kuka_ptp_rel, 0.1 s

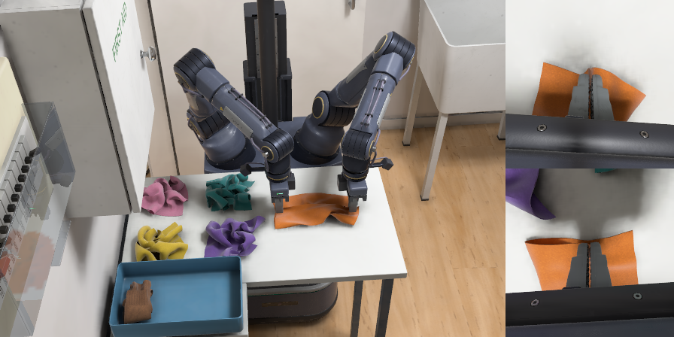R joints -28 36 7 89 -23 68 -46, 441 1 895, 1 0 -100, -100 -2 -1, 2. L joints 15 24 31 97 -34 70 -61, 455 205 895, 0 0 -100, 100 3 0, 2. Torso joints 395. Base. Camera 1709 -53 2169, -75 -1 -66, 3 100 -5

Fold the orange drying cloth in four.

R: PTP_REL {A1 0.04, A2 -0.26, A3 0.15, A4 0.35, A5 -0.05, A6 -0.19, A7 -0.32}
R: GRIP(17.1)
L: PTP_REL {A1 0.17, A2 -0.15, A3 0.00, A4 0.36, A5 0.07, A6 -0.33, A7 -0.04}
L: GRIP(12.4)
